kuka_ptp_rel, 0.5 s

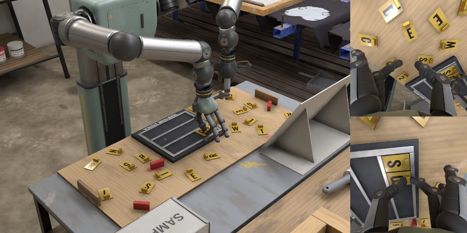R joints 96 4 -107 86 -72 2 172, 531 35 52, 9 1 -100, 100 0 9, 3, tips 0 -12 144, 23 81 144, 0 9 146, -23 77 145. L joints 120 45 -127 123 -66 9 -62, 446 236 104, 0 0 -100, 71 -71 0, 26, tips 0 23 145, 23 -96 134, 0 -21 147, -23 -101 131. Torso joints 755. Base. Camera 1558 -1018 987, -65 57 -51, 67 74 -3

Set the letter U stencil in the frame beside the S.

R: PTP_REL {A1 -0.51, A2 -1.00, A3 -0.06, A4 -3.10, A5 -0.44, A6 2.56, A7 -1.96}
R: GRIP(0.0)
R: SET_thumb({thumb_x 0.0, thumb_y -19.0, thumb_z 10.0})
R: SET_middle({middle_x 0.0, middle_y 30.3, middle_z 18.4})
L: PTP_REL {A1 -0.05, A2 -0.12, A3 0.07, A4 -0.01, A5 0.01, A6 0.00, A7 0.12}
